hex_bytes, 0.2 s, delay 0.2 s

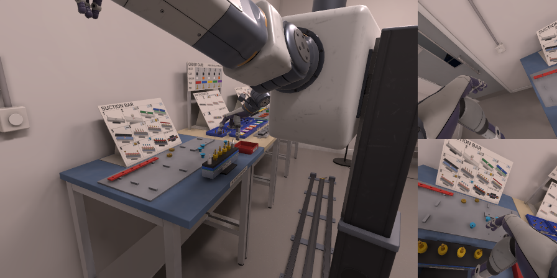R 92 268 994, -22 97 -12, -69 -7 72, 92, tips 15 -7 124, 23 99 126, 6 102 126, -10 40 66, -22 39 59. L -184 -121 509, 0 100 0, 98 0 -20, 96, tips 15 12 123, 21 -106 124, 4 -106 125, -13 -107 122, -28 -104 102. Base. Camera 1257, 0 28 96, 100 -1 0

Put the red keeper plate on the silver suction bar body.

9A58F88E98247B87A86F48018828027FF79480680078D800800800800800800800800800800800800800000800800800800800800800800800800800800800800800800800800
